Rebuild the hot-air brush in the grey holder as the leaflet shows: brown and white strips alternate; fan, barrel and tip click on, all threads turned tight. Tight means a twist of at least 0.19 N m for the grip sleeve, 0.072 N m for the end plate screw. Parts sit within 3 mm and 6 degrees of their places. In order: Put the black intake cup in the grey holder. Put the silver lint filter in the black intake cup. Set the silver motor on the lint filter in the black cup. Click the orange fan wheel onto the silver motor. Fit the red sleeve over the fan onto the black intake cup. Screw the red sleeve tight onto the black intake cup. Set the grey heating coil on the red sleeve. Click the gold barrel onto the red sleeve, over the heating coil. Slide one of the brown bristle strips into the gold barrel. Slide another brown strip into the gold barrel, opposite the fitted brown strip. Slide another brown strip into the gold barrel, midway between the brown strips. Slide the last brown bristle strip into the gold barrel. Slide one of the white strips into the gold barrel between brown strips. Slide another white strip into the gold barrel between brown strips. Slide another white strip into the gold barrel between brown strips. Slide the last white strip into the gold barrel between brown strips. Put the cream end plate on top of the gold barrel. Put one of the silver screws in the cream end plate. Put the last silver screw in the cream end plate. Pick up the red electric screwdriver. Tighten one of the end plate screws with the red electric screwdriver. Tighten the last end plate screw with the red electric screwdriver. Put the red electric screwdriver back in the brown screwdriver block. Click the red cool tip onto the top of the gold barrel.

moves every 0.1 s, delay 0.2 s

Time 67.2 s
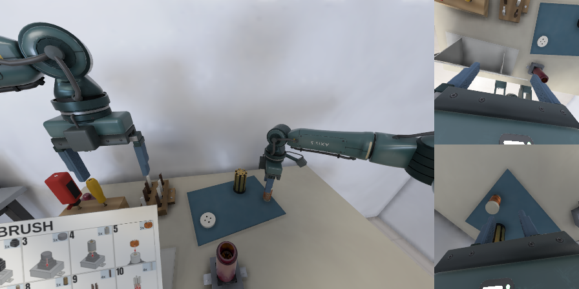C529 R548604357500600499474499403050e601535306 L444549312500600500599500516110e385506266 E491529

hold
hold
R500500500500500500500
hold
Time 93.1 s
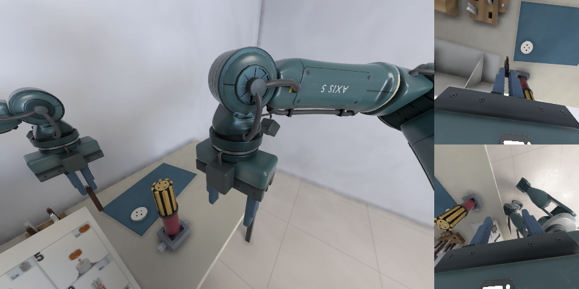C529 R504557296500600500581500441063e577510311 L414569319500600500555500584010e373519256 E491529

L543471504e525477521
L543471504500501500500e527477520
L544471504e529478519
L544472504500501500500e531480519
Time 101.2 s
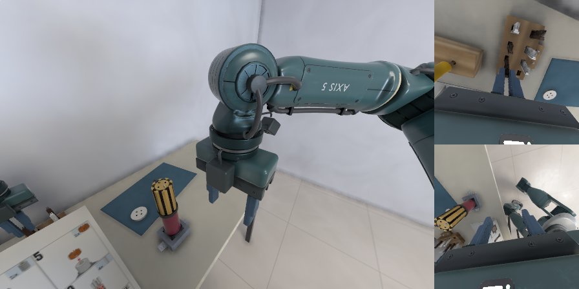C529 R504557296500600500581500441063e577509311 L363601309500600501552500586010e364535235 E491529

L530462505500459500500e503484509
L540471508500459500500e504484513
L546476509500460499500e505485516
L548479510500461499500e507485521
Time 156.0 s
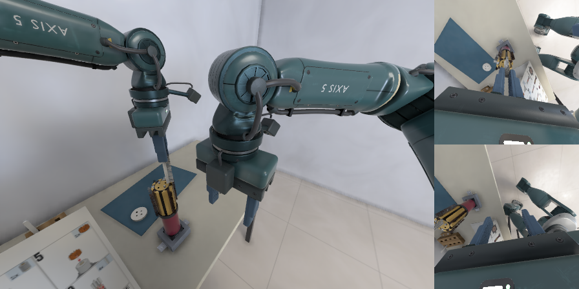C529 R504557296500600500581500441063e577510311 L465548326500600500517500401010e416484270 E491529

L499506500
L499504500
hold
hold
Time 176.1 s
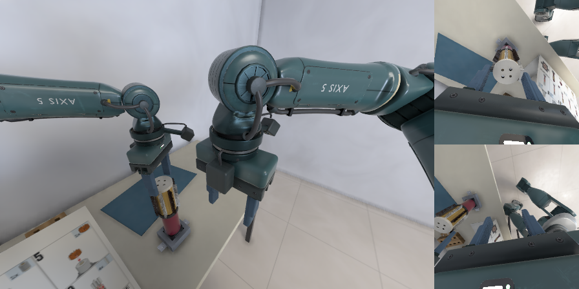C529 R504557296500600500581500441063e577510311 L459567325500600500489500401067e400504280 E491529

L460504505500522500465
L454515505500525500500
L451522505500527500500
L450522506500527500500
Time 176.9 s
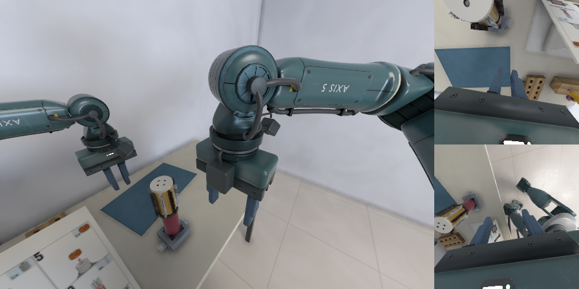C529 R504557296500600500581500441063e578510311 L429574329500600500436500423018e382516269 E491529

L451522507501526500500
L451522507501526500500
L450522506501527500500
L451522506500527501500
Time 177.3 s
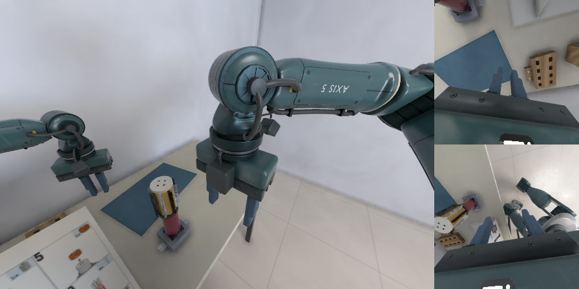C529 R504557296500600500581500441063e577510311 L405585331501600500410501457018e376523263 E491529

L451522506500527501500
L451522506500527500500e497510497
L452524506501527500500e499508501
L456529506501528500500e500513503
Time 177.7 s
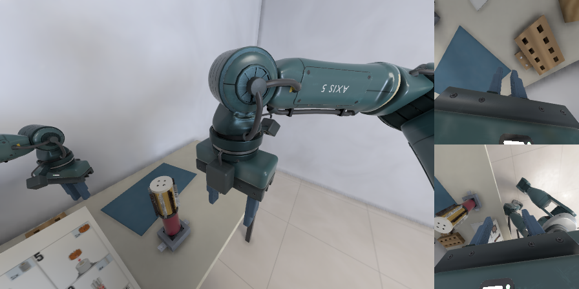C529 R504557296500600500581500441063e578510311 L387593333500600499401500490018e372530260 E491529

L466537505501528501500e501518507
L475545503500527501500e503520508
L487544502500523500500e504519508
L497535501501517500500e503515508
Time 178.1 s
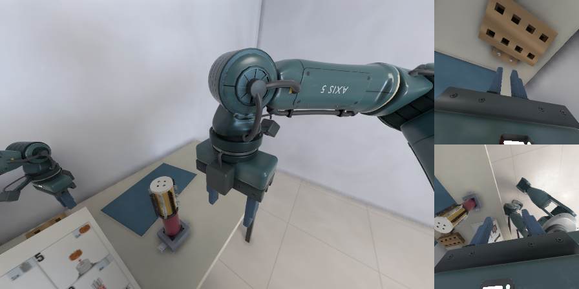C529 R504558296500600500581500441063e578510311 L367608335500600500406500534018e372536261 E491529

L501520501501509500500e502507503
hold
hold
hold
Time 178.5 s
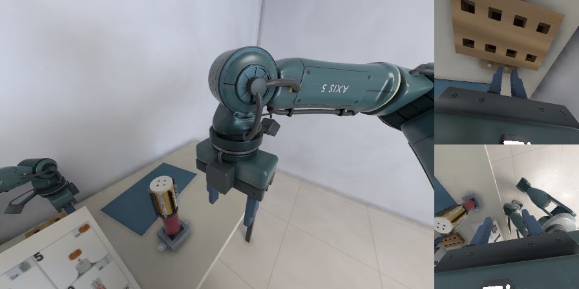C529 R504557296500600500581500441063e578510311 L365620335500600500415500552018e374541264 E491529

L500500500
L500502500
L500510500
L499518500
L500515500
L500505500
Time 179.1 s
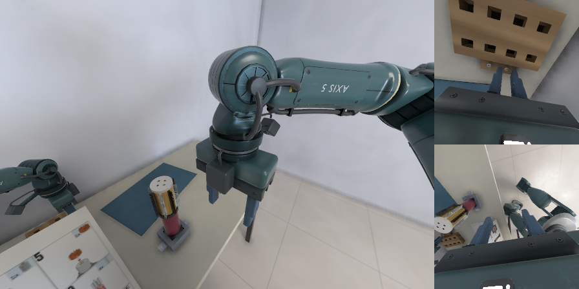C529 R504557296500600500581500441063e577510311 L365621335500600500415500552018e374542264 E491529

hold
L500500500500500500482
hold
hold
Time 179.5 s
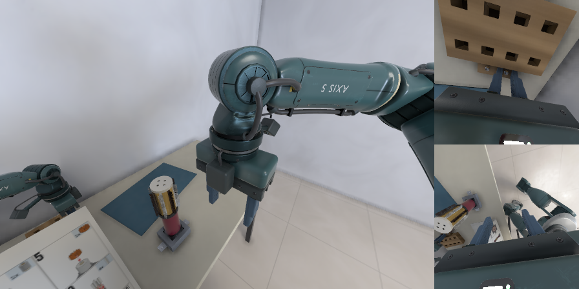C529 R504557296500600500581500441063e577510311 L365625335500600500415500552018e374544265 E491529

hold
hold
hold
hold
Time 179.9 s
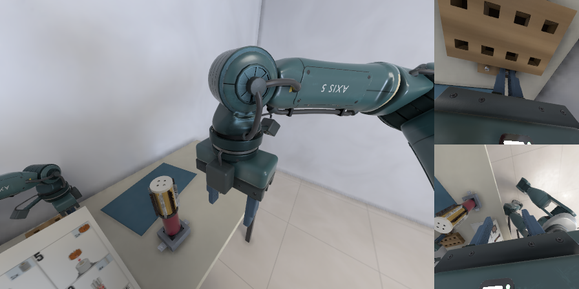C529 R504557296500600500581500441063e577510311 L365625335500600500415500552008e374544265 E491529

hold
L499492500
L501481500
L511468498
L523461496
L534461495500501501500
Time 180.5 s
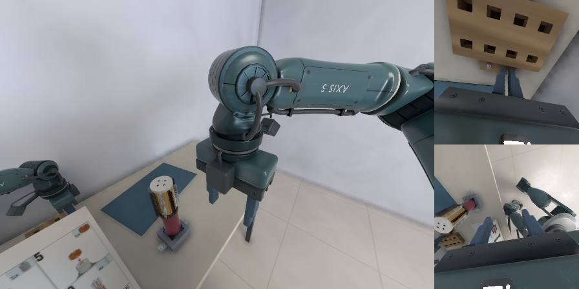C529 R504557296500600500581500441063e578510311 L365620335500600500415500552008e374542264 E491529

L541465494
L544468493499501500500
L545468493e502482499
L545468493500501499500
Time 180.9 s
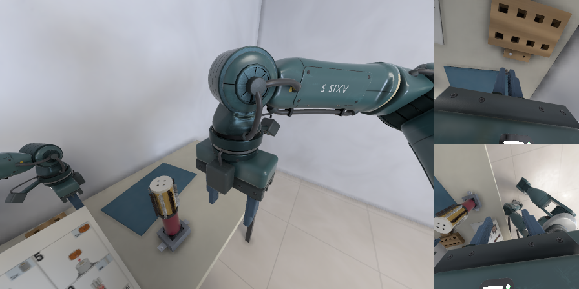C529 R504557296500600500581500441063e577510311 L380604333499600501415499553008e372535260 E491529

L545467493
L545468493499501500500
L545468493499501500500
L545468493
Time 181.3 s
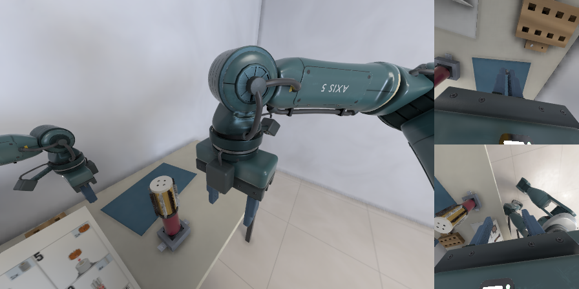C529 R504557296500600500581500441063e577510311 L399591330500600501416499554008e373529260 E491529

L545468493500501500500
L545468493
L545468493500502500500e517478514
L545468493
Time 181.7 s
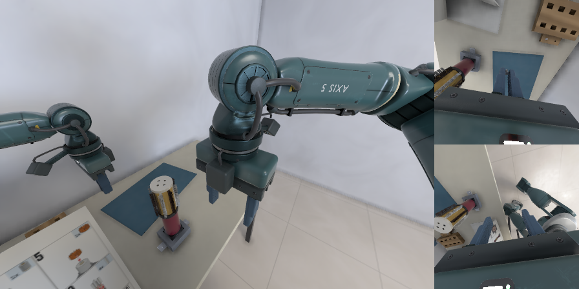C529 R504557296500600500581500441063e577510311 L418577328499600501416499555008e377522264 E491529

L545468493
L544468493499501499500
L544469494
L546476493500501500500
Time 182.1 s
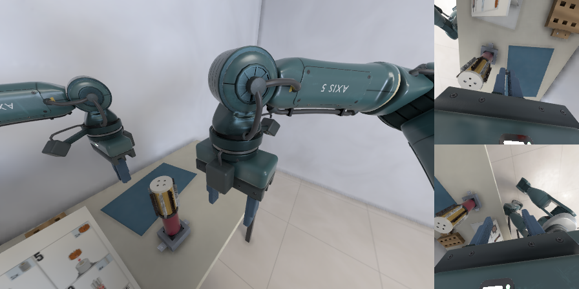C529 R504557296500600500581500441063e577510311 L438563325499600501417499556008e384513270 E491529

L545486493500501500500
L531506495e517495512
L515522498500501499500e506503507
L504521500
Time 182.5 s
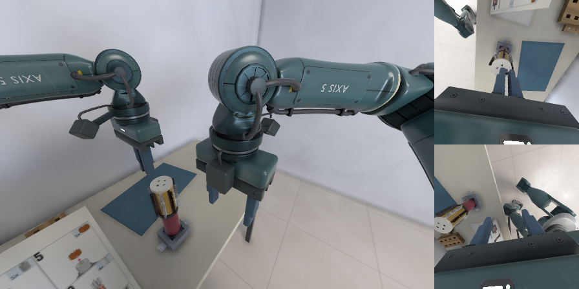C529 R504557296500600500581500441063e577510311 L456555323500600500418500558008e395506277 E491529

hold
hold
hold
L498504502
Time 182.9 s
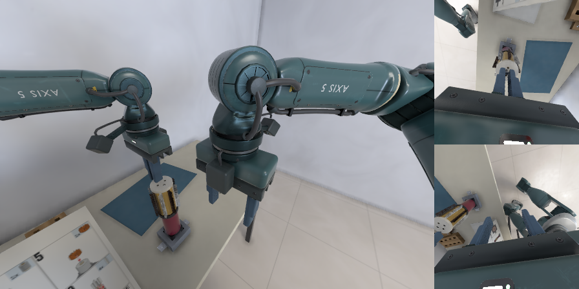C529 R504557296500600500581500441063e577510311 L458561322500600500419500558008e397507279 E491529

L497507503
L498508502
L499505501
L500505500
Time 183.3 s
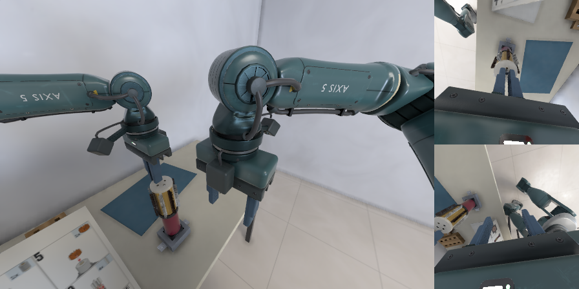C529 R504557296500600500581500441063e577510311 L458563323500600500419500558008e396508280 E491529

L500505500
hold
L500501500
hold
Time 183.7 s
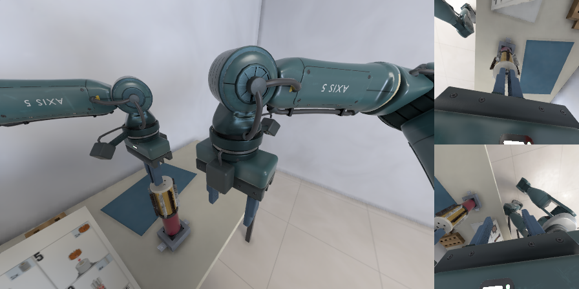C529 R504557296500600500581500441063e577510311 L458565323500600500419500558008e396509280 E491529

hold
L500502500
L500503500
L500503500
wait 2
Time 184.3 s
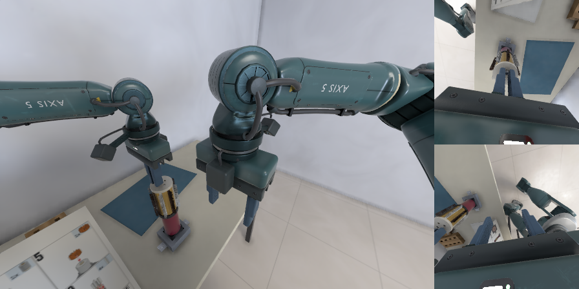C529 R504557296500600500581500441063e577510311 L458566323500600500419500558008e396510280 E491529

hold
hold
L500500500500500500510
L500500500500500500508
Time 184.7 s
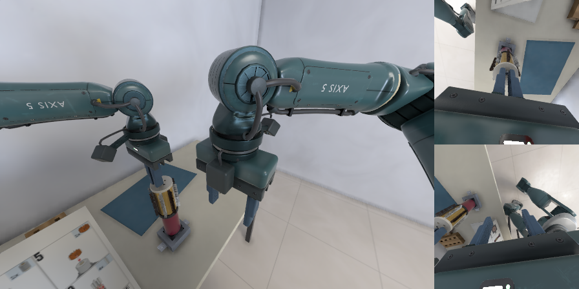C529 R504557296500600500581500441063e577510311 L458566323500600500419500558008e396510280 E491529

hold
hold
L500496500
L500490500
